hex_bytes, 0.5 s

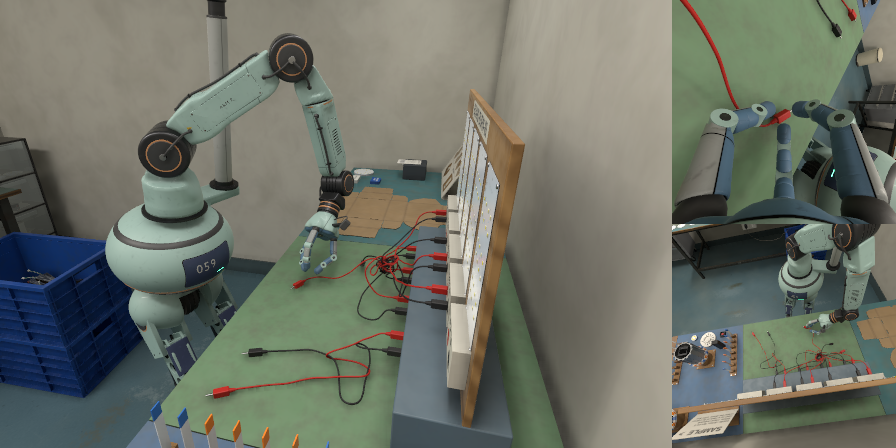R -71 501 865, -29 69 -66, -93 -36 3, 23, tips 0 -20 147, 17 10 147, -17 10 146. Base. Camera 556, 0 40 92, 100 1 0

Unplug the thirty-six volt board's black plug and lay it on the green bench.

9755AD52FA7FA5051BD5B800800800800800800800800800800800800
